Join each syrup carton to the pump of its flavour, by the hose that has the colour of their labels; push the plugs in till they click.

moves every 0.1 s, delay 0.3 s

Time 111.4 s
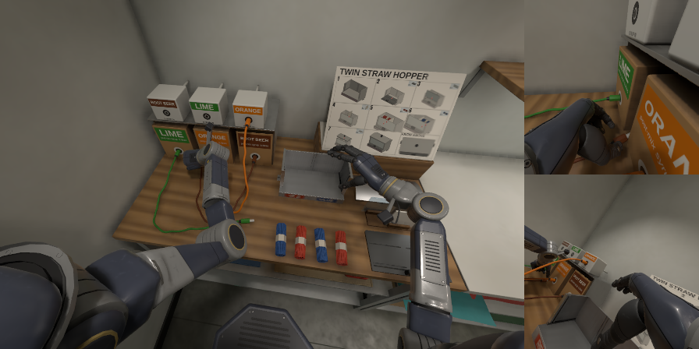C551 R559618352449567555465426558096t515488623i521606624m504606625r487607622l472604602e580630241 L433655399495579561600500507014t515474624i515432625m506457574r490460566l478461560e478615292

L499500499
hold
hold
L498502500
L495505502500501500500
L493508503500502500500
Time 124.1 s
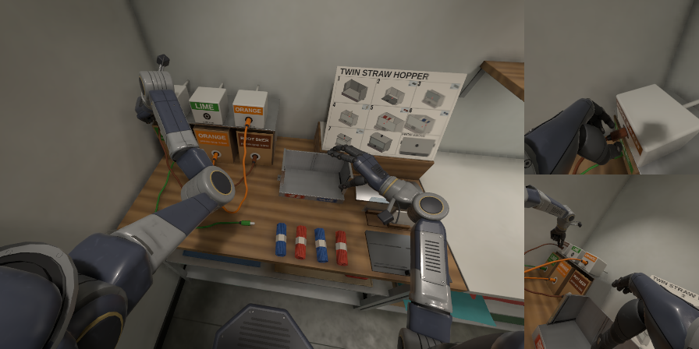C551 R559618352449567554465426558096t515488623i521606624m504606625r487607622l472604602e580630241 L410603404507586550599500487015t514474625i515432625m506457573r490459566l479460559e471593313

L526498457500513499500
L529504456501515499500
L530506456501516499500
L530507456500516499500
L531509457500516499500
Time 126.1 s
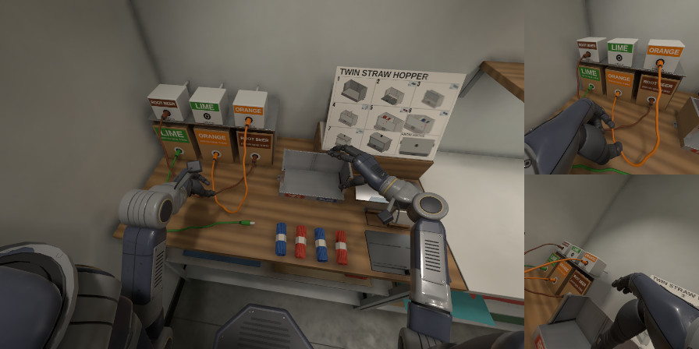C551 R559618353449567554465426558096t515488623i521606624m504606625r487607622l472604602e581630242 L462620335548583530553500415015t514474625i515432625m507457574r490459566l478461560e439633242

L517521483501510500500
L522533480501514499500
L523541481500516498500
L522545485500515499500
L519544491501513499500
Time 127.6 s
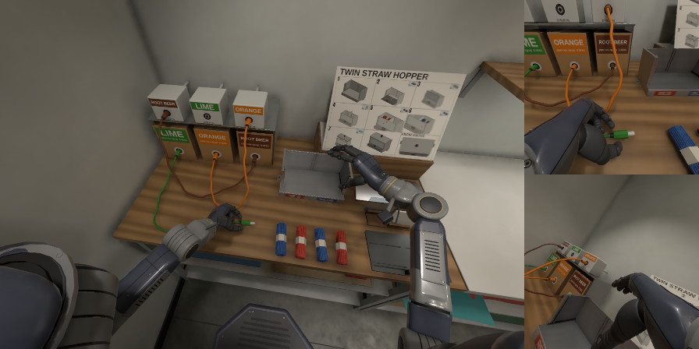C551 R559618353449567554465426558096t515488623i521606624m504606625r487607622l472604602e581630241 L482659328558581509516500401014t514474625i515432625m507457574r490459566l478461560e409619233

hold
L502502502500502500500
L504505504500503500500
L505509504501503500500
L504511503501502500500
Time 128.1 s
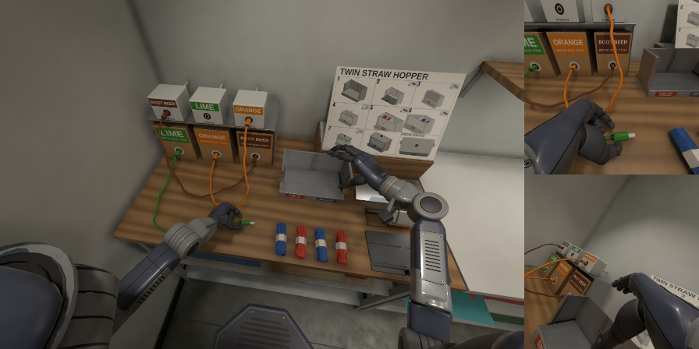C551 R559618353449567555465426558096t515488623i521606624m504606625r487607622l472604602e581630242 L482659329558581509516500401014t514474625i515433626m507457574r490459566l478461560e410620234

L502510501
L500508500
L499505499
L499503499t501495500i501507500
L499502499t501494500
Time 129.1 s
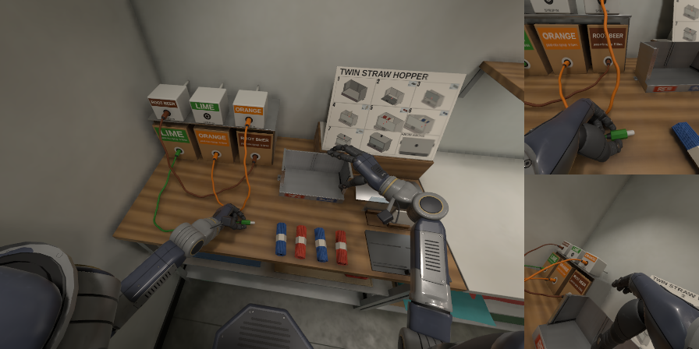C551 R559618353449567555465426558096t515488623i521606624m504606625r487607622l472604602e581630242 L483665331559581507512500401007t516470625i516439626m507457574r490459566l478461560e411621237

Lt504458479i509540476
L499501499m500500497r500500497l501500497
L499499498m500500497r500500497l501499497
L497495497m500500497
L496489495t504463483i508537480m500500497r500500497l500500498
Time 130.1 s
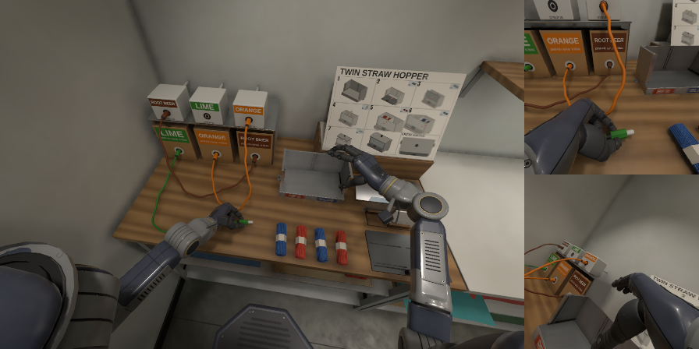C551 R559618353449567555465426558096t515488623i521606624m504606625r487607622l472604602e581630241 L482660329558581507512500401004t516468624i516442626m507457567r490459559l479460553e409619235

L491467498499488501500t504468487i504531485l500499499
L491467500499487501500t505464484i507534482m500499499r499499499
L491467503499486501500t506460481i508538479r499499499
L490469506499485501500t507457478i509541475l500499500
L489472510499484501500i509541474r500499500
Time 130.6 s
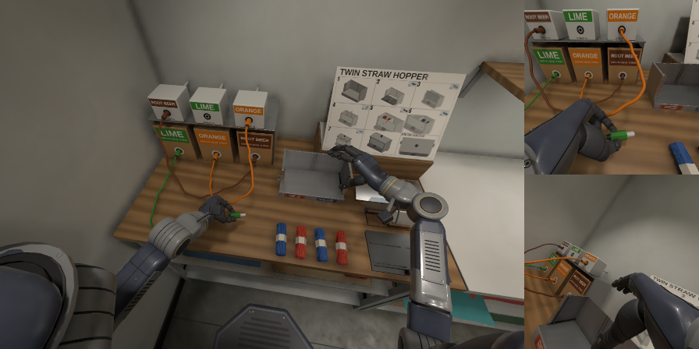C551 R559618353449567555465426558096t515488623i521606624m504606625r487607622l472604602e581630242 L476643327555582516529499404005t514469625i516443626m507456563r490458556l478459551e411619231

L488474515499484501500t507457477
L487477519498484501500t507457477i509542474
L487481522498485502500
L487484524498485502500
L487484524498484501500e589495533
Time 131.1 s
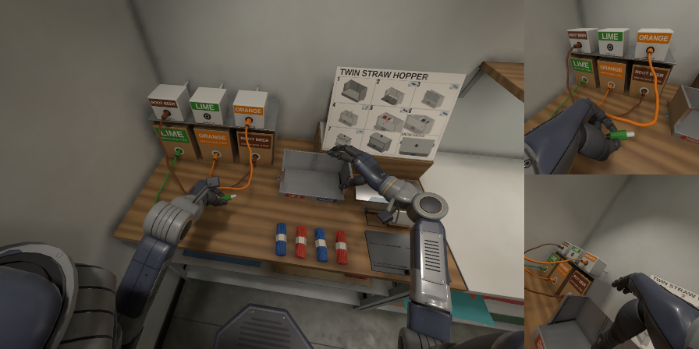C551 R559618353449567555465426558096t515488623i521606624m504606625r487607622l472604602e581630242 L470627334548583530555498416004t513468625i516442626m507455562r490457556l478458551e429629236

L486484525498484501500e577486535
L486484526499485502500e561480537
L485483526499485502500e546478537
L486483526499484501500
L487484527499484501500
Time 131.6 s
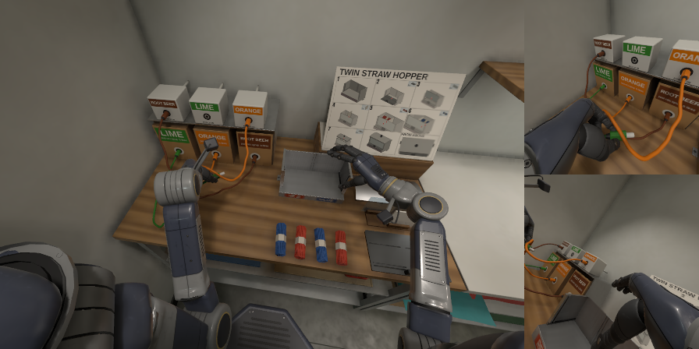C551 R559618353449567555465426558096t515488623i521606624m504606625r487607622l472604602e580630241 L461618347536585539577497436004t512467624i516442626m507455562r490457556l478458551e472631254

L488486529499485502500
L489488530499485502500t509458478
L491490530499484501500t508459480i508541476
L493493531500484501500t509457478i509543474
L494494533500485502500t508460481i508540477
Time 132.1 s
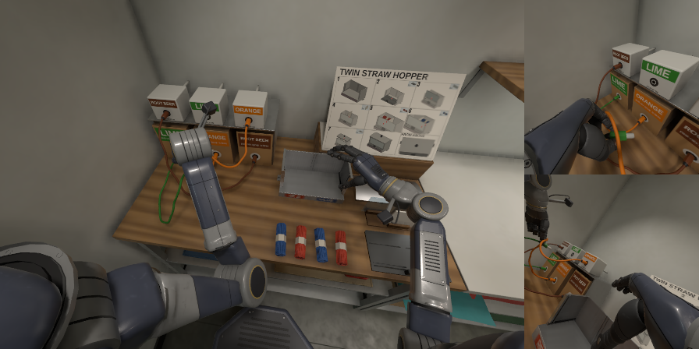C551 R559618353449567555465426558096t515488623i521606624m504606625r487607622l472604602e580630241 L453610362522587545592497461003t512467624i516442626m507455562r490457556l478458551e490619273

L494495532499486502500t509460480i508542476
L495496530499487501500t508467486i507536482m500499499r500499499l500500499
L496497527500489501500t507475491i505528488
L497498522500492501500
L498498516500495500500t507471489i506530487
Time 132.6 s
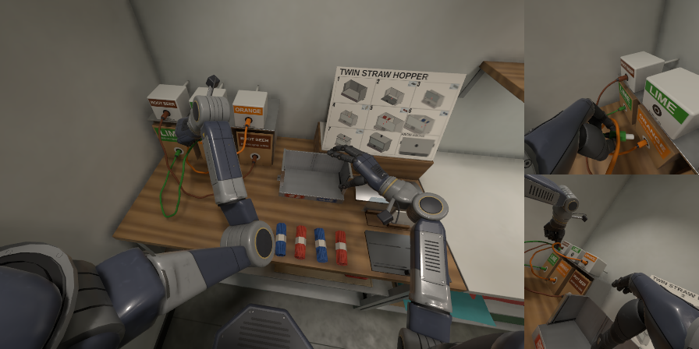C551 R559618353449567555465426558096t515488623i521606624m504606625r487607622l472604602e580630241 L448607380506588547599499488003t510466624i516441627m507455562r490457556l478458551e494607289

L500498511500497500500t506474491i505526489
L500499506t506476492i505525490m500500501
L500500502r500501500l501500501
hold
hold
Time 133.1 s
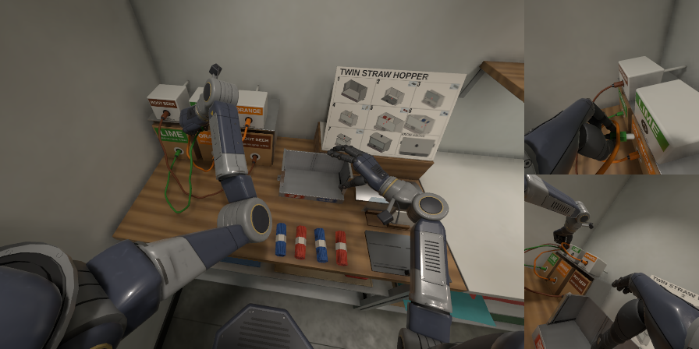C551 R559618352449567555465426558096t515488623i521606624m504606625r487607622l472604602e580630241 L447606390500588547600500500005t511468625i516442627m507454562r490456555l477458550e492599298

hold
hold
hold
hold
hold
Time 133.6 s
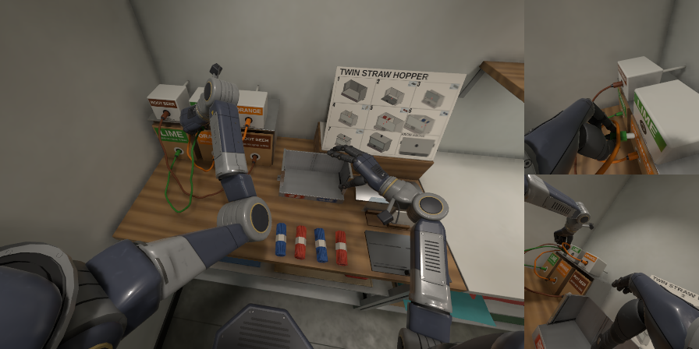C551 R559618352449567555465426558096t515488623i521606624m504606625r487607622l472604602e580630241 L448606391500588547600500500005t512469625i516443627m507454562r490457555l478458551e492599299

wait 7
L499499500500498500500
L499498501500495500500
L499497502500492500500
L499497503500490500500
L499497503500491500500
L499498501499494500500
hold
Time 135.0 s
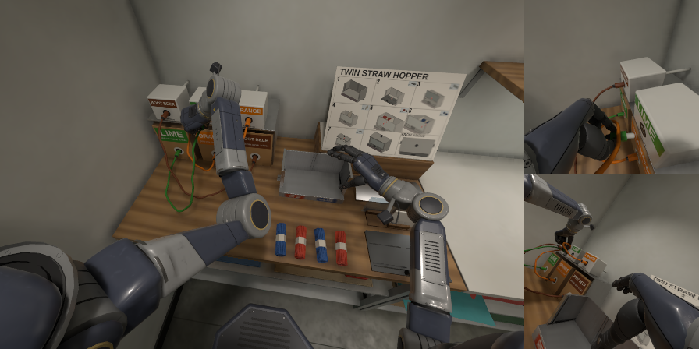C551 R559618352449567555465426558096t515488623i521606624m504606625r487607622l472604602e580630241 L447606391497588547600500506005t512469625i516443627m507454562r490457555l478458551e491597300

L499499499500499500500
hold
hold
hold
hold
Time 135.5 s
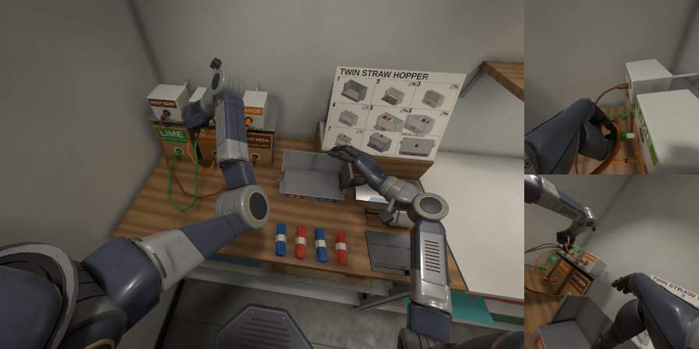C551 R559618352449567555465426558096t515488623i521606624m504606625r487607622l472604602e580630241 L447605392493589546599500516005t512469625i516443627m507454562r490457555l478458551e491594303

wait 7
L500501502
L500502505
L500501505
L500500504
L500499504
L500499504
L500499503
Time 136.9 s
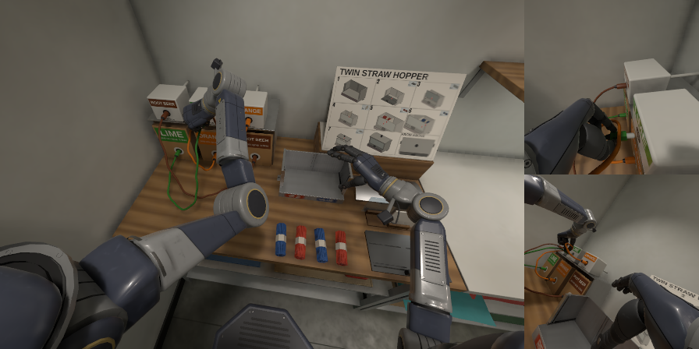C551 R559618352449567555465426558096t515488623i521606624m504606625r487607622l472604602e580630241 L447606394492589546599500516005t512469625i516443627m507454562r490457555l478458551e490593304

L500499503t506473491i505526489
L500499503t507469488i506530486
Lt508465486i507534483
Lt509462483i508538480
Lt510459480i509541476
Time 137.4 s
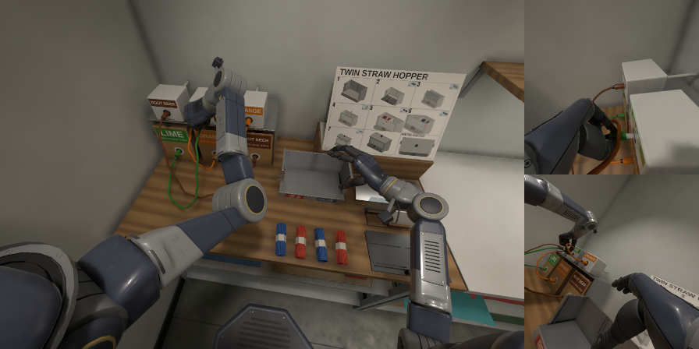C551 R559618353449566555465426558096t515488623i521606624m504606625r487607622l472604602e580630241 L447606397492589546599500516005t511468625i516442627m507454562r490457555l478458551e489592306

L501500502t510456476i510544472
Lt511456477
Lt511457477i510545472
hold
hold
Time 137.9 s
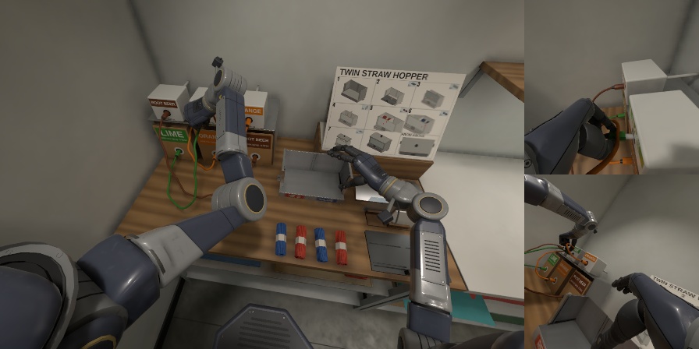C551 R559618353449566555465426558096t515488623i521606624m504606625r487607622l472604602e580630241 L447606397492589546599500517003t509466624i516442627m507454562r490457555l478458551e489591306

hold
L502499501
L504498502
hold
hold
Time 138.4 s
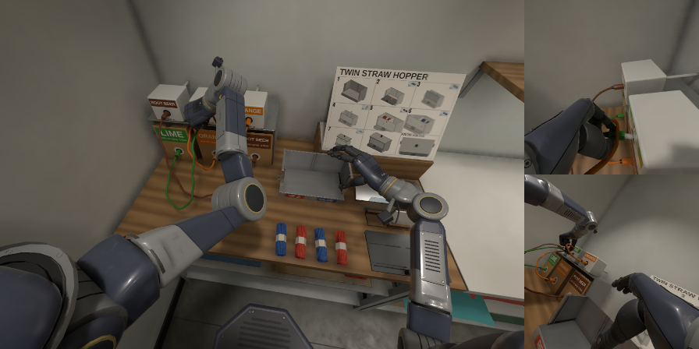C551 R559618353449567555465426558096t515488623i521606624m504606625r487607622l472604602e580630241 L447606397492589546599500517002t509464624i516439627m507454562r490457555l478458551e489591306

hold
hold
Lt515465482i508544475
Lt514472488i506537482m500500498r500499499l500500499
L499499500t513480493i504529488
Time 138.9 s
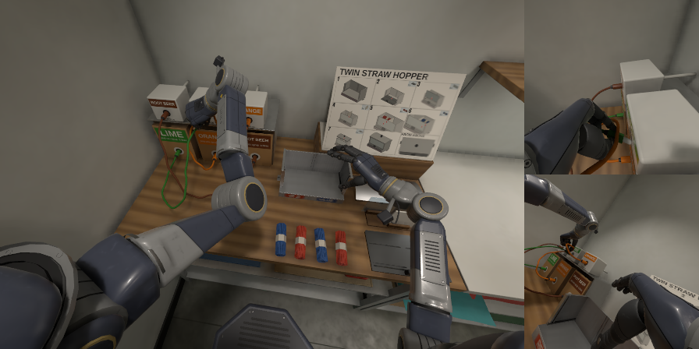C551 R559618352449567555465426558096t515488623i521606624m504606625r487607622l472604602e580630241 L448605398492589546599500516000t504462623i516440627m507454562r490457555l478458551e489591306

L500499502t513481494i504527489m500500499
L502499504t514478493i504528488m500500501
L503499505t514473490i505532485r500500501l500500501
L504500507t515469488i507535483
L504500508t517466485i507537479l501500501
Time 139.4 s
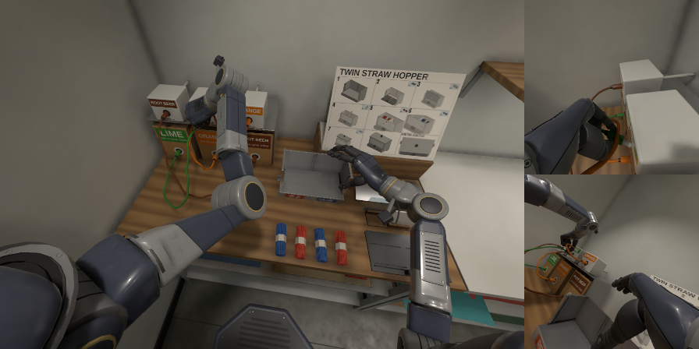C551 R559618352449566555465426558096t515488623i521606624m504606625r487607622l472604602e580630241 L448605398492589546599500516001t503464623i516442627m507454561r490456555l478458550e489590306

L503500507t519463483i507539477m500501501
L501499504i506533479e501493503
Lt509486492i502511492
Lt510483491i503513490
L501499501
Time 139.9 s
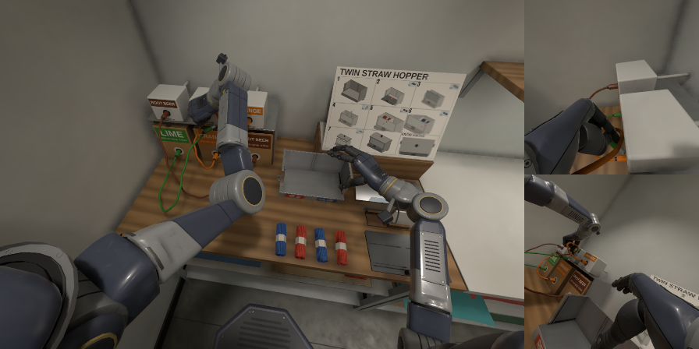C551 R559618353449567554465426558096t515488623i521606624m504606625r487607622l472604602e580630241 L450605401492589545599500516000t509444616i520468616m507454562r490456556l478458551e488588308

Lt509484491
L500500499i503514489
hold
Lt508486491
L500499500t508486492
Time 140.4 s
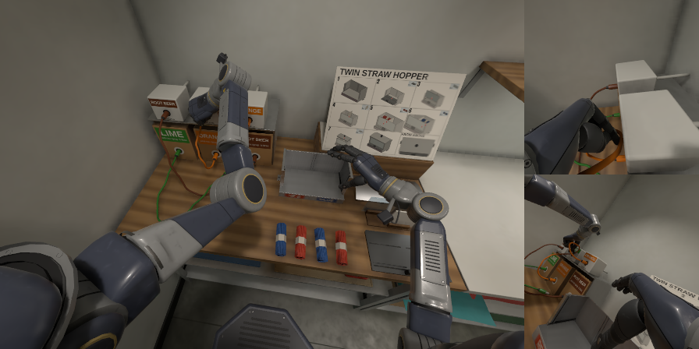C551 R559618353449567555465426558096t515488623i521606624m504606625r487607622l472604602e580630241 L450605401492589546599500516000t511442615i520469616m507454563r490456556l478458551e489587308

hold
Lt504524510i496478510m500502502r500502502l500501502
L500499498t504521509m500503511r500504510l501503509
L499499496t504518508r500503510
L498500491
L498499486t506510505
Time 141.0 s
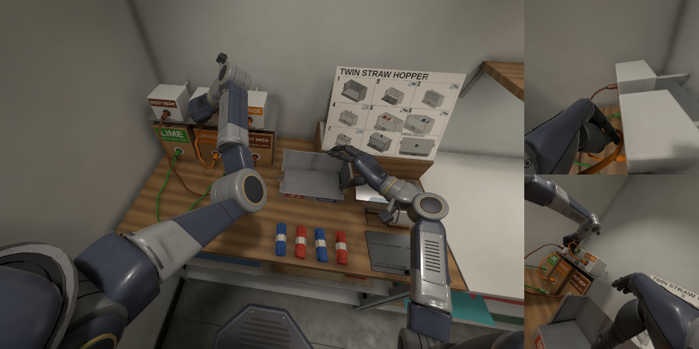C551 R559618353449567555465426558096t515488623i521606624m504606625r487607622l472604602e580630241 L450604401493589546599500516000t510448619i520465618m507455564r490458557l478459552e489587308

L498497481t507507504
L498496477t507505504
L498497475t507504504
L497497473t507504504
L496496470t507502503i498490504
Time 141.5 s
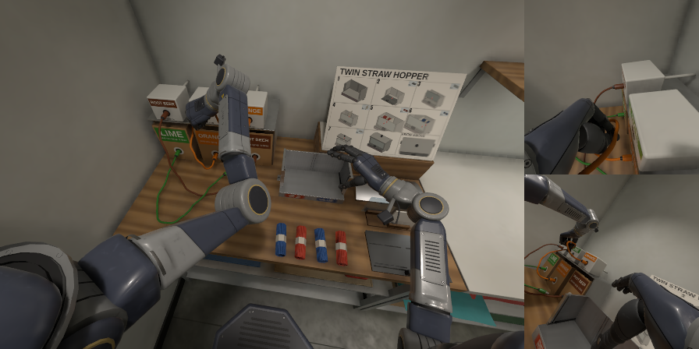C551 R559618352449567554465426558096t515488623i521606624m504606625r487607622l472604602e580630241 L449604394493588546599500516000t508450621i519460621m507457574r490460566l479461560e491591304

L496495467t508501500i499495502m500501499r500500499l500500499
L496495465t508503500i499493502e508512482
L496495464t508512501i498486503m500502500e508511482
L495495464t507521503i497477504r500500501e505512482
L495496464t506523503i496475505l500500501
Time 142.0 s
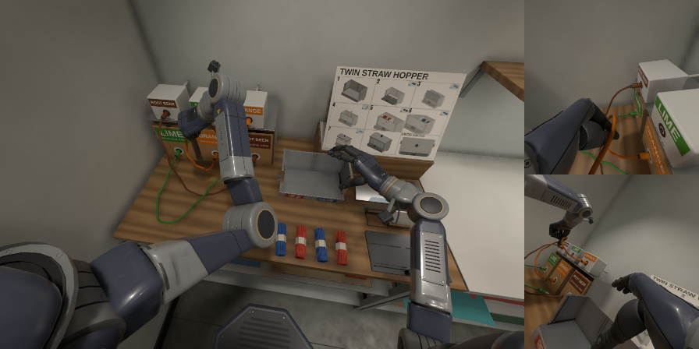C551 R559618352449567554465426558096t515488623i521606624m504606625r487607622l472604602e580630241 L448602379493588546599500516000t507450622i518458622m506455574r490460566l479461559e495599296

L495498464499501500500t508524503i497479504
L494501464500504500500t505515501
L492505465500508500500t504510500
L490510466501512500500
L489514468501515500500t501502500
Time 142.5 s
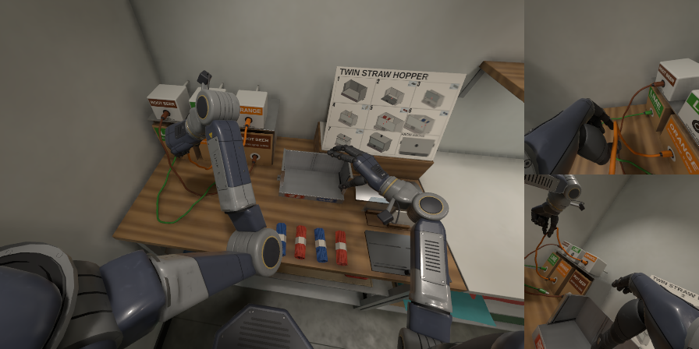C551 R559618353449567554465426558096t515488623i521606624m504606625r487607622l472604602e580630241 L446600359494588546599500514014t515474624i515434625m507456574r490460566l479461560e497606285

L488517469501517500500t499493499i501504499r500500499l500500499
L487522472501515500500t498485498i501509498m500500497r500500497l500500498e473528465
L487526477501511500500t499481497i502513497l501500497
L487531484501507500500i501510497m500500497r500500497
L487536489500504500500t499506502i499492502m500500502r500500502l500500502
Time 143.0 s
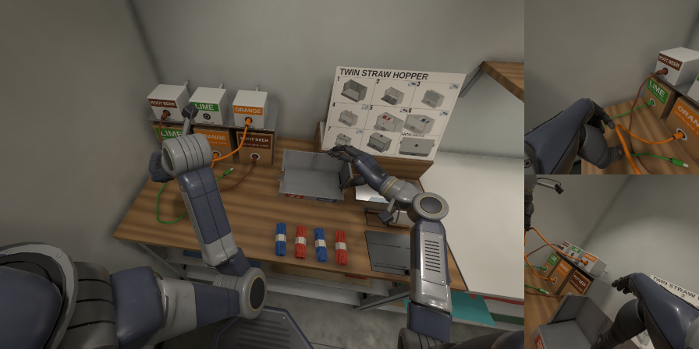C551 R559618353449566554465426558096t515488623i521606624m504606625r487607622l472604602e580630241 L442607342506587549599500488017t517477624i516435625m507456574r490460566l479461559e490620270

L488537492i498488503r500500502l500500502
L489535494500500499500
L490527496r500500501
L492518496t500501500
L497510497
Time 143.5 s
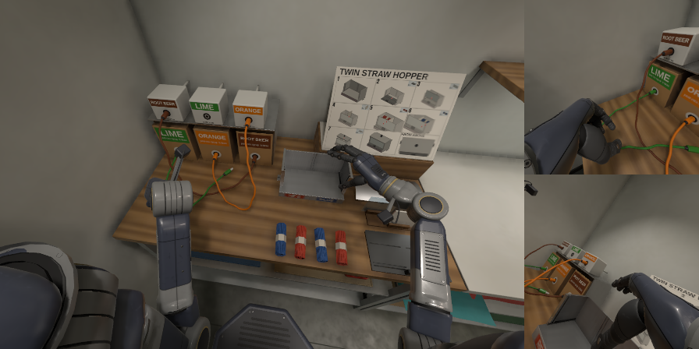C551 R559618353449566554465426558096t515488623i521606624m504606625r487607622l472604602e580630241 L436625336511587549598500478011t515472624i515435625m507456574r490460565l479461559e461634248

L500504498
hold
hold
hold
hold
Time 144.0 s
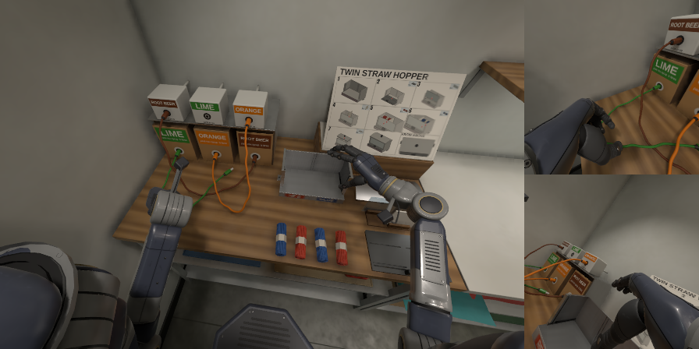C551 R559618353449567555465426558096t515488623i521606624m504606625r487607622l472604602e580630241 L434633335511587549598500479014t515474624i515433625m507456574r490460566l479461559e437632241

hold
hold
L500503502500502500500t500495500i500505500
L501509506499505501500
L502518512498508501500t500495500i500505500e488497498
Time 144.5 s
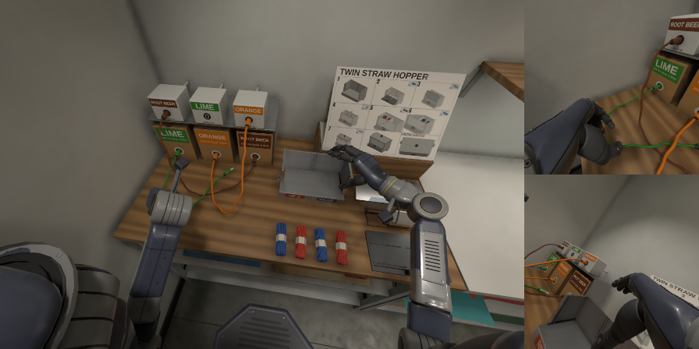C551 R559618353449567555465426558096t515488623i521606624m504606625r487607622l472604602e581630241 L434632335511587549598500479014t515474624i515433625m507456574r490460566l479461559e437632241

L503526517498512501500t500497499i500503499e487497498
L504533522498516501500t500493498i501507498m500500498r500500498l500500499e491498499
L505537525497518501500t500499500i500502500m499500500r499500500l500500501e497500502
L505535524497516501500t501495499i501505499m500500499r500500499l500500499e500500505
L504531520498514501500t501492497i501509497m500500497r500500497l500500497e502501506
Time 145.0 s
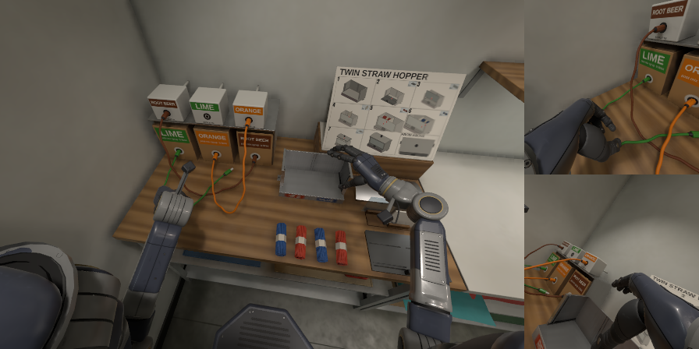C551 R559618353449567555465426558096t515488623i521606624m504606625r487607622l472604602e580630241 L435642341517588544593500464005t515468624i516439625m507456574r490460566l479461559e433631240

L503525514499510501500t500502501i500497501m500500501r500500501l500500501e501501504
L501520508500506501500l500500502
L500515503m500500502r500500502l500500502
L500512500500501500500m500500501
L500509499
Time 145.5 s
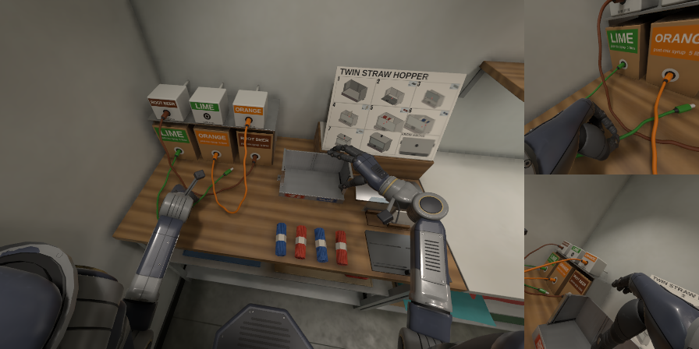C551 R559618353449567555465426558096t515488623i521606624m504606625r487607622l472604602e580630241 L438659352525591534581499442000t516463623i516444624m506456572r490460565l479461558e433632242

L500507499t500495500i500504500
L500506498t500494500i500505500
L500503499i500506500
Lt499495500i500506500
Lt499494499i501506499
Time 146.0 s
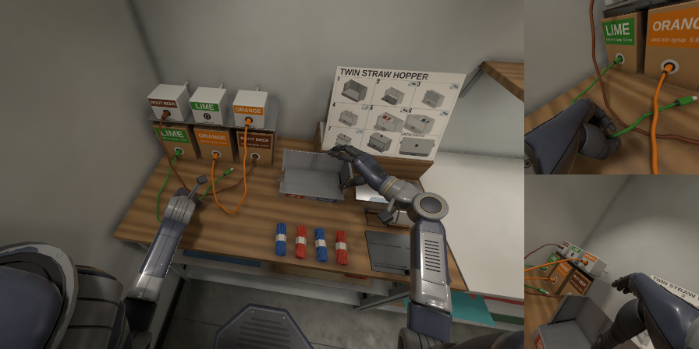C551 R559618353449567555465426558096t515488623i521606624m504606625r487607622l472604602e580630241 L438665352525591534580500441001t515465625i516441626m506456574r490460566l478461559e432631242

Lt499492499i501508498
L500503499i501506498
Lt500488496i502512496m500500498r500499499l501500499
Lt501483494i503518494m500500497r500500497l501500497
L498503500t501482493i504520493m500500497
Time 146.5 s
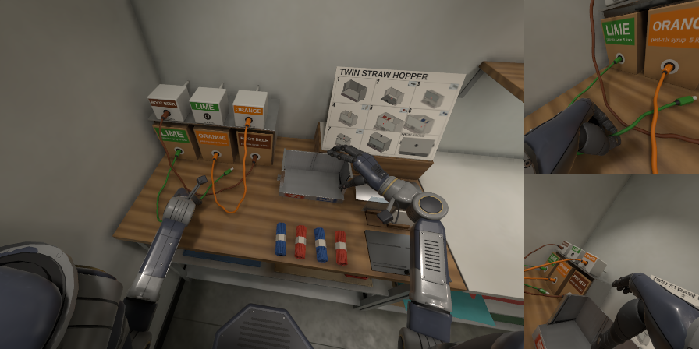C551 R559618353449566555465426558096t515488623i521606624m504606625r487607622l472604602e580630242 L438665353526591534580500440000t516463626i516444627m506456574r490460566l478461559e432631242

L496503500500499500500t501481493m500500497r500500497l501500497
L493503499500498500500i501519493m500500497r500500497l501500498
L488501499500495500500i495517493m500500497l501499498
L482501498500493501500m500500497r500500497l500500498e501500500
L479501497500493501500m500500497l500500498
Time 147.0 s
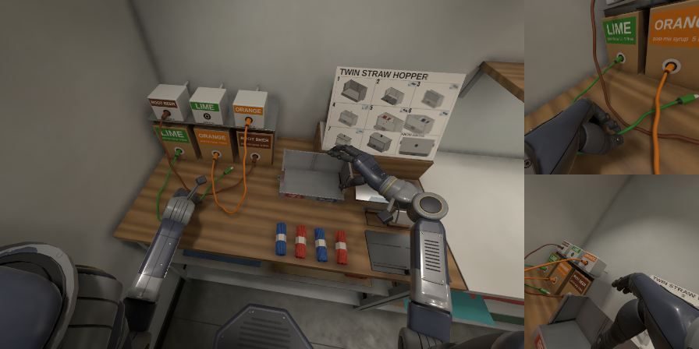C551 R559618353449567555465426558096t515488623i521606624m504606625r487607622l472604602e581630242 L437665352525591534581499441000t522464626i526447627m506456570r490460562l479461556e432631242

L478502497500493500500t497476492i497517493m500500497r500499497l500500498
L477502497500493500500m500500497l500499498
L477502498499493501500m500500497
L477502498499492501500m500499498r499499499l500499499
L478502497500492500500r499499499l500499499e501501502
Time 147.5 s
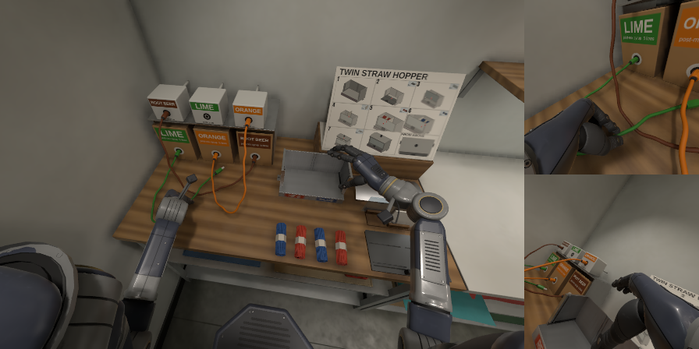C551 R559618353449566555465426558096t515488623i521606624m504606625r487607622l472604602e580630242 L428665352522590537587500451000t520466626i523448626m506456565r491460558l479460553e433631242

L478502497500493500500
L479502497500493500500r500499499l500499499
L484502498500494500500
L489502498r500498499
L494502498499498501500
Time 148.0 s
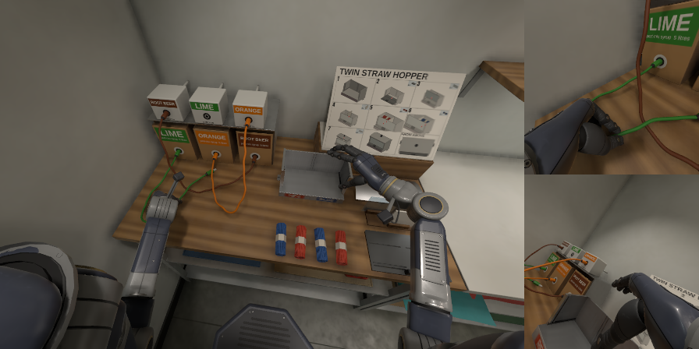C551 R559618353449566555465426558096t515488623i521606624m504606625r487607622l472604602e580630242 L416665351516590539593500462000t520466626i523448626m506455563r490458557l478459551e434632242

hold
hold
hold
L498502499t498467487i498525488m500500501r500501501l500500501e504501501
Lt500455477i500537477e512502501
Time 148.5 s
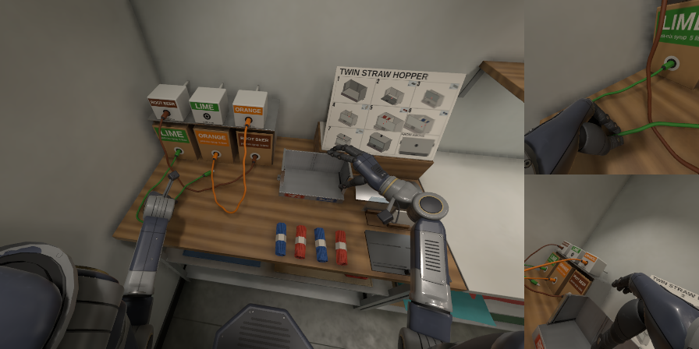C551 R559618353449566555465426558096t515488623i521606624m504606625r487607622l472604602e580630242 L413665351514591540594500467000t520466626i523448626m506455563r490457556l478458551e434632243

Lt502451473i503541472e518503502
Lt504454475i507541473e517503502
L499500497t503467484i505529484m500501502r500501502l501501502
L498497497t500493495i501505496m500500506r500501504e497500499
L499491497t499510499i499488499m500500506r500502508l500502504
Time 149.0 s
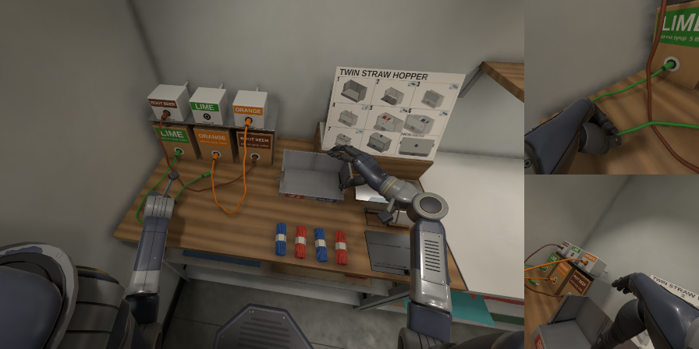C551 R559618353449566555465426558096t515488623i521606624m504606625r487607622l472604602e580630242 L413665351514590540594500467000t516463626i517446626m506455564r490458557l478458552e438633244

L500484496t499512499i499486499m500500506l501502506
L504480494t499513500i498486499m500500503
L510479493t500506500i499494500m500500502r500500502l501500504
L519482491t500501500i499500500m500500502e511502497
L527485488t500499500l500500501e508501494
